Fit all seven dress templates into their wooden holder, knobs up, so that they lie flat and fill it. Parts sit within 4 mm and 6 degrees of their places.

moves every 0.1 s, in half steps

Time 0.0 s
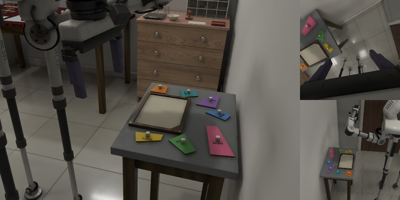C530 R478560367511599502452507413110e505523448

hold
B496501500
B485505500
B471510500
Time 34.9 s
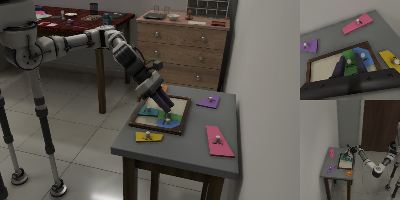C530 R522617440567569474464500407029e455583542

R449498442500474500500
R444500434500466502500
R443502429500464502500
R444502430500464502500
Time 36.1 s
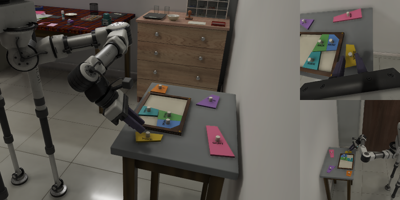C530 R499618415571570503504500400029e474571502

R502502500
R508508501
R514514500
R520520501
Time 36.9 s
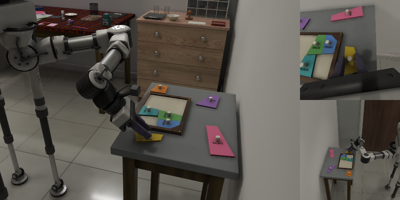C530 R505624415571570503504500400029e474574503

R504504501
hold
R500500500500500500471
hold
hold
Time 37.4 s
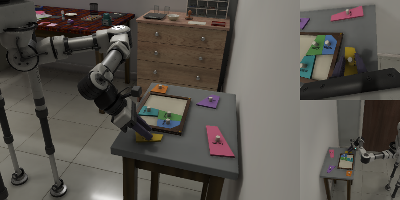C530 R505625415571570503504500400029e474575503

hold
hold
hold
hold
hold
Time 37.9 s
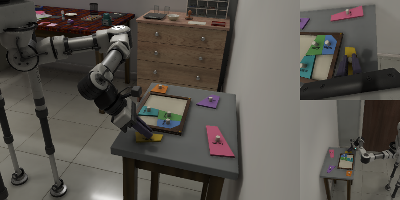C530 R505625415571570503504500400012e474575503

R500484500
R500468500
R503454504500506500500
R505454505500514500500
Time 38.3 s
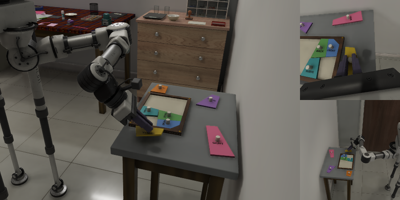C530 R506618415571570501501500400012e473572504

R508468513500524500500
R513488518500532500500
R519498527500536500500
R521500531498538500500
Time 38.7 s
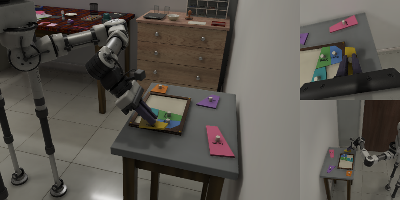C530 R509615419569570485478500402012e469571517

R522500535498538500500
R522500537500538500500e455514583
R522500537500538500500e452510577
R522500537500538500500
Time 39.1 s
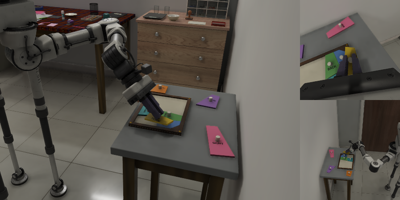C530 R514615427562570466452500412012e460574534

R524502536500538500500
R524500536500540500500
R523500539500540500500
R523500539500538500500
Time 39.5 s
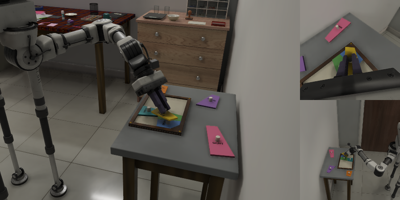C530 R519615435550570450429500429012e451577546

R522500537500538500500
R522500537500538500500
R523500539500538500500
R522500537502540500500
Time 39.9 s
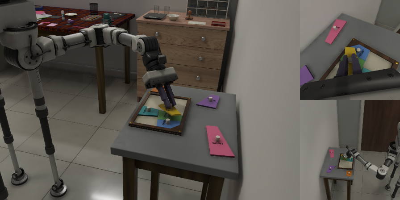C530 R524615443535570438413500451012e447584550

R522500537502540500500
R522500537500538498500
R521500537500538498500
R521500537500540500500
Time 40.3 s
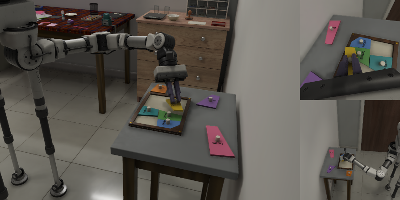C530 R529615451517571431403501477012e449592548

R520502533500540500500
R517506528500538500500
R510516521500532498500
R506524513500526498500
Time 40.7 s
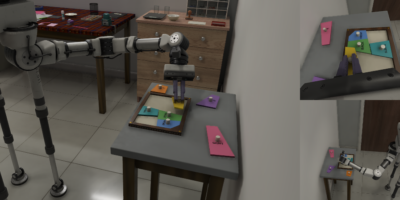C530 R532617457499570429400501502012e454595542

R503524508502516500500
R502520502
R500512500
R500504500500500500500
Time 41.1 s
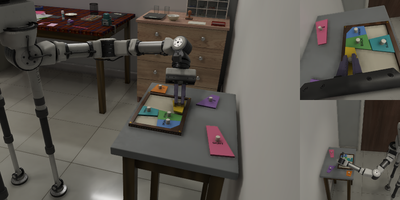C530 R532621457496571430400501507012e456596540

R500500502
hold
hold
R500502500
hold
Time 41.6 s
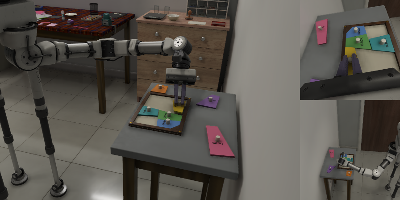C530 R532621457496571430400501507012e456597540

R500506500
R500508500
R500510500
R500508498
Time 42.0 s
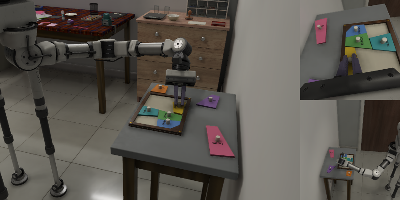C530 R532623457496571430400501507012e456597540

R501504496
R503502495
R504502497
R502502498
R502502498
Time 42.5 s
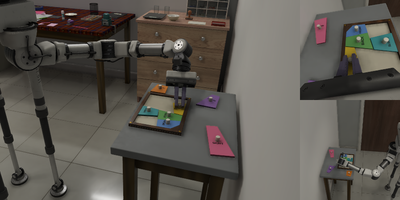C530 R533623457495571430400501507012e456598540

R502504498
hold
hold
R500500500
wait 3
R500500500500500500516
hold
hold
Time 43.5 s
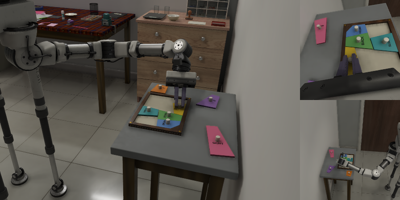C530 R533623456496571430400501507012e456598540

hold
hold
hold
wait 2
R502490500
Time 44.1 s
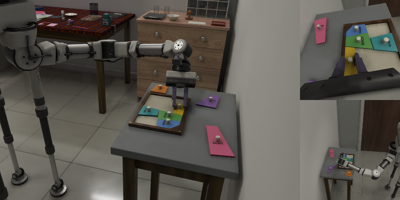C530 R533623456496571430400501507028e456598540

R502480500
R499470504
R494468515
R488478539500498500500
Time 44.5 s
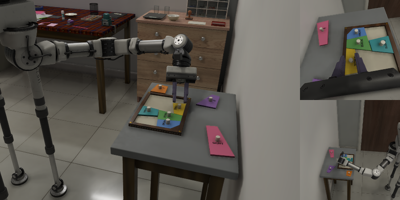C530 R532618458496571430400501507028e456595540

R480490562500496500500
R473498580500494500500
R468500589500494500500
R467500593500492500500
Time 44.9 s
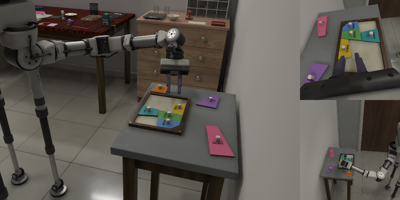C530 R528617471498571430400501504028e447596550

R467500595502492500500
R467502595502492500500
R469502593502492502500
R470506586500494502500
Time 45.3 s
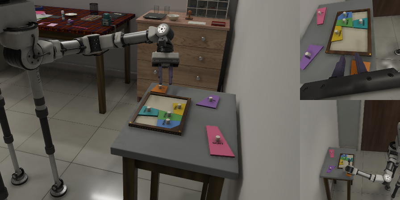C530 R521617494503572431400501497028e434598559

R474508575500496500500
R482510552500496500500
R491508528
R496504511
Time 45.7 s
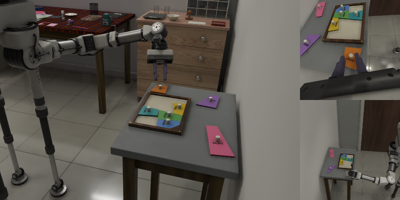C530 R517619505505572431400501494028e427599563

hold
R500500500
hold
R502502498
R501506494
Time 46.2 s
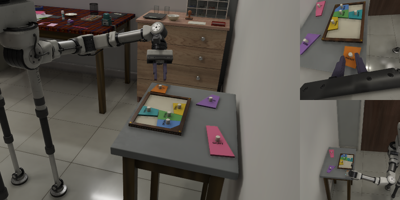C530 R517619506505572431400501494028e427599563

R502514486
R501520480
R502524477
R501520482
